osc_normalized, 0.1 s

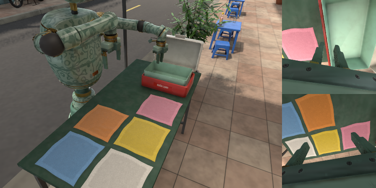R 392 -126 392, 0 0 -100, 0 100 0, 110. L 502 295 243, 0 0 -100, 33 94 0, 26. Base. Camera 938 -887 854, -36 73 -59, 89 45 2

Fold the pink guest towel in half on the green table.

[0.000, 0.000, 0.000, 0.000, 0.000, 0.000, -1.00, 0.000, 0.000, 0.000, 0.000, 0.000, 0.000, 0.52, 0.007, 0.002, 0.011]
